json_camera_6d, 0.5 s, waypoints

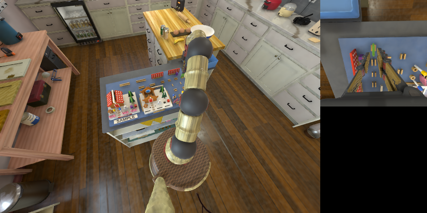R 230 -351 1032, 0 50 87, 33 82 -47, 23. Base. Camera 837, 0 -50 -87
{"arm": {"position": [0.230, -0.351, 1.032], "rotation": [0.944, -0.286, 0.161, 0.329, 0.818, -0.472], "gripper": 0.023}, "base": [0.000, 0.000, 0.000]}

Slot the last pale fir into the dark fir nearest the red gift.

{"arm": {"position": [0.231, -0.350, 1.035], "rotation": [0.945, -0.287, 0.160, 0.328, 0.820, -0.470], "gripper": 0.000}, "base": [0.000, 0.000, 0.000]}
